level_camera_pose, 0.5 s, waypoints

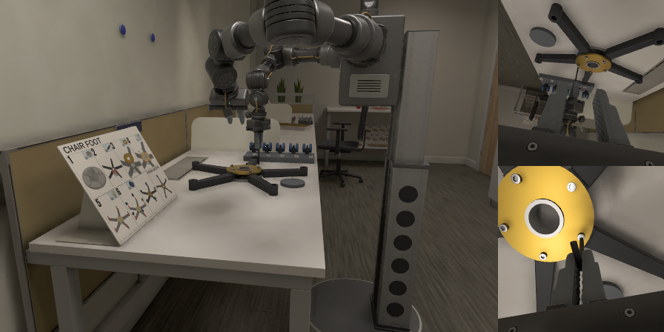R 42 287 1561, 0 100 1, 70 0 72, 5. L -41 123 1140, 17 71 69, -97 0 24, 30. Base. Camera 429, 0 24 97, 100 0 0
R511572640500600501570500572005 L490531535517571569403500524030 B500500500

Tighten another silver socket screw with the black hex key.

R510571639499600500454500589000
